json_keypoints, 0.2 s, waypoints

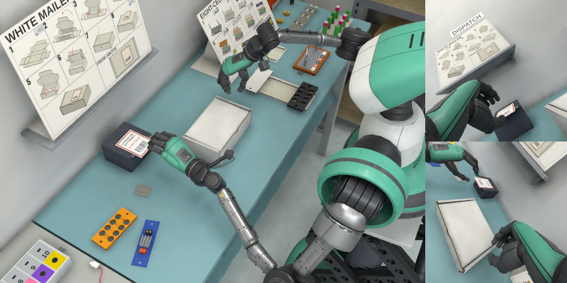R 536 -117 994, -3 -5 -100, 86 50 -5, 20, tips 15 30 124, 21 65 125, 4 65 125, -12 66 121, -27 68 109. L 621 179 963, 82 -18 -55, -55 5 -84, 32, tips 15 -23 124, 21 -71 126, 4 -71 125, -13 -71 122, -28 -74 109. Base. Camera 10 925 2062, 33 -57 -75, -87 -50 -1
{"right": {"points": [539.7, -110.6, 1113.7, 518.7, -126.7, 995.0, 553.5, -106.6, 992.9], "thumb": [15.3, 29.6, 123.8], "index": [21.1, 64.7, 125.2], "middle": [4.2, 65.1, 124.7], "ring": [-12.2, 66.3, 121.3], "little": [-27.2, 68.2, 109.4]}, "left": {"points": [522.8, 200.9, 1028.9, 606.7, 180.6, 941.6, 635.3, 178.0, 985.4], "thumb": [15.3, -23.2, 124.5], "index": [20.8, -70.6, 125.7], "middle": [3.9, -70.6, 125.1], "ring": [-12.9, -70.8, 122.0], "little": [-27.6, -73.5, 109.0]}, "base": [0.0, 0.0, 0.000]}

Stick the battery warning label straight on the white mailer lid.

{"right": {"points": [550.0, -143.6, 1114.3, 531.4, -162.7, 995.4, 565.0, -137.4, 993.5], "thumb": [15.4, 28.3, 124.1], "index": [21.0, 65.3, 125.3], "middle": [4.2, 65.5, 124.8], "ring": [-12.2, 66.2, 121.3], "little": [-27.3, 67.9, 109.4]}, "left": {"points": [530.5, 195.6, 1022.0, 618.9, 178.9, 938.4, 645.9, 178.0, 983.6], "thumb": [15.4, -23.0, 124.5], "index": [20.8, -71.1, 126.0], "middle": [3.9, -70.8, 125.1], "little": [-27.5, -73.4, 109.0]}, "base": [0.1, 0.0, 0.000]}
